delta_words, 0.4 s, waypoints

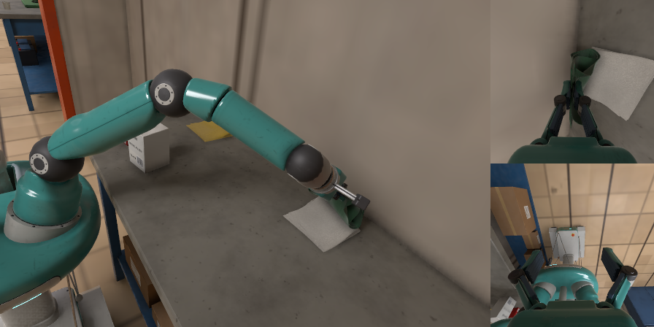R -333 338 42, 0 100 0, -82 0 -58, 96. L 292 447 606, 62 62 48, -49 79 -38, 5. Camera 1453, 6 54 84, 99 -11 0

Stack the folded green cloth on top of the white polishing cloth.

R right 0 L left 31 down 49 near 24 close 4
